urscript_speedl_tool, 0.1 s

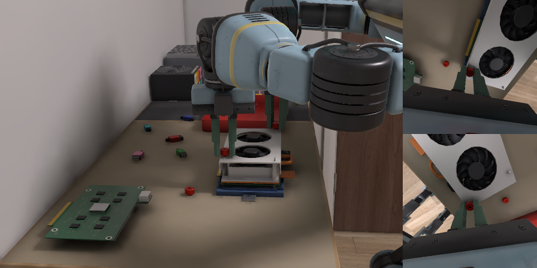R 148 328 1077, -1 100 0, -89 -1 47, 16. L 31 329 922, 0 100 0, 100 0 -3, 16. Base. Camera 409, -1 31 95, 100 4 0

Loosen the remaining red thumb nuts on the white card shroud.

speedl(in_tool([0.000, 0.000, 0.000, 0.00, 0.00, 0.00]), a=5) # right
rq_move(234) # right
speedl(in_tool([0.000, 0.000, 0.000, 0.00, 0.00, 0.00]), a=5) # left
rq_move(235) # left
set_base([0.000, 0.000, 0.00])
